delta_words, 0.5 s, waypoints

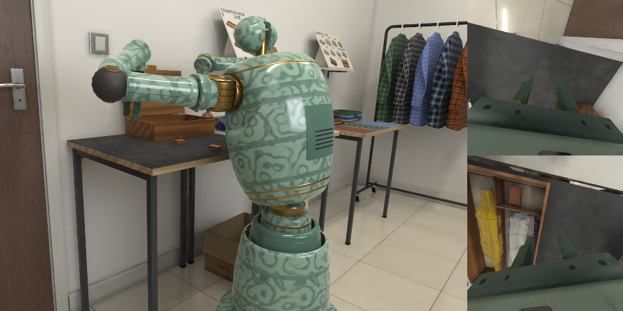R -137 169 1678, -1 100 2, 95 2 -30, 46. L -351 153 1266, -15 98 14, -74 -20 65, 45. Base. Camera 1094, 1 22 98, 100 -4 0

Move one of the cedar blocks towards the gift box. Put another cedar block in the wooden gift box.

R right 36 down 4 near 131 tipaway 1 ccw 33 L right 0 B500500500
